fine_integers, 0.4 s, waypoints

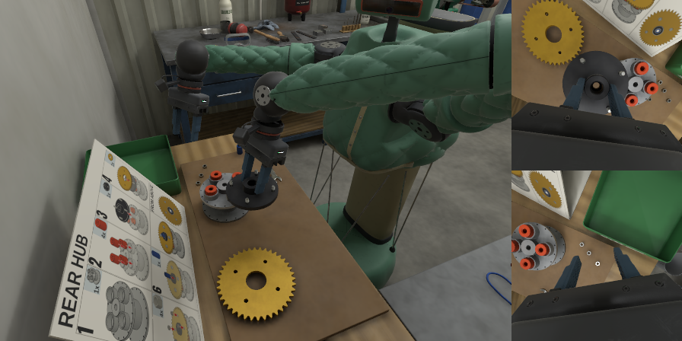R 728 -71 159, 30 17 -94, 48 -87 0, 60. L 654 211 159, 29 6 -95, 18 -98 0, 43. Camera 883 673 616, -35 -69 -63, -88 47 -1
72751,-7070,15889,-29154,-7541,-5152,6035,65422,21138,15947,-30619,-2774,-4675,4304

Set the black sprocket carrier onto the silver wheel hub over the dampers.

72744,-6960,15894,-29146,-7558,-5158,6035,68237,12354,16720,-30476,-3790,-4742,3316
